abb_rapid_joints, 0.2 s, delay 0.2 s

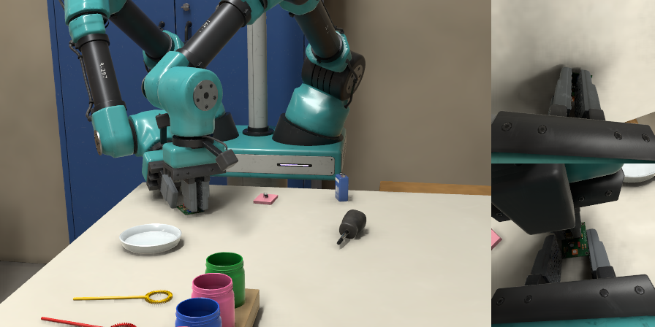R joints -2 52 106 145 35 -5, 689 -10 22, 73 53 -42, 59 -81 0, 34. L joints -21 59 78 -24 53 -107, 721 19 21, 0 0 -100, 59 -81 0, 9. Camera 1784 313 383, -95 -18 -26, -19 98 -2
T_ROB_R: MoveAbsJ [-1.7,52.1,105.9,144.9,35.4,-4.5], vmax, fine, tool0;
T_ROB_R: g_MoveTo 33.8;
T_ROB_L: MoveAbsJ [-20.8,59.0,78.2,-23.9,52.7,-106.8], vmax, fine, tool0;
T_ROB_L: g_MoveTo 9.1;

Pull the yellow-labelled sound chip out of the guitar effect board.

T_ROB_R: MoveAbsJ [-1.8,52.1,105.9,144.8,35.4,-4.5], vmax, fine, tool0;
T_ROB_R: g_MoveTo 0.0;
T_ROB_L: MoveAbsJ [-20.9,58.6,78.1,-23.8,53.1,-106.9], vmax, fine, tool0;
T_ROB_L: g_MoveTo 0.0;
